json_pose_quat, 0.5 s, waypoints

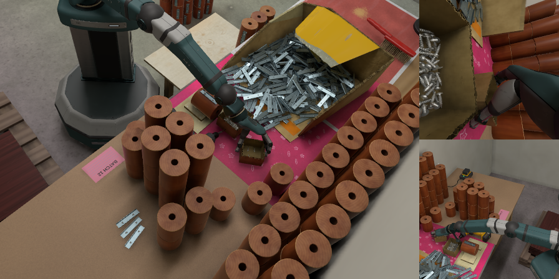R 632 628 713, 55 2 -83, 16 98 14, 92, tips 15 -7 125, 21 105 124, 4 96 125. Camera 1257 301 1829, -51 13 -85, 5 99 13
{"arm": {"position": [0.632, 0.628, 0.713], "rotation": [0.286, 0.098, 0.952, 0.042], "gripper": 0.092, "thumb": [0.015, -0.007, 0.125], "index": [0.021, 0.105, 0.124], "middle": [0.004, 0.096, 0.125]}}

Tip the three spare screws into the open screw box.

{"arm": {"position": [0.633, 0.628, 0.712], "rotation": [0.286, 0.099, 0.952, 0.042], "gripper": 0.074, "thumb": [0.015, 0.002, 0.126], "index": [0.021, 0.097, 0.127], "middle": [0.004, 0.089, 0.125]}}
